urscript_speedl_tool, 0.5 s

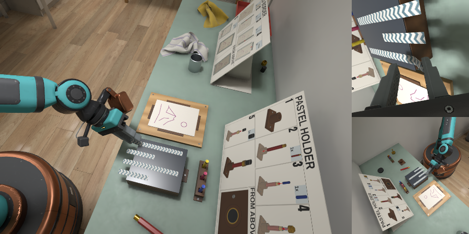R -86 589 298, 69 71 -16, -69 71 16, 32. Camera 662, 8 83 55, 100 -9 0

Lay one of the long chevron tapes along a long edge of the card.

speedl(in_tool([0.001, 0.000, 0.000, 0.00, 0.00, 0.00]), a=5)
rq_move(254)
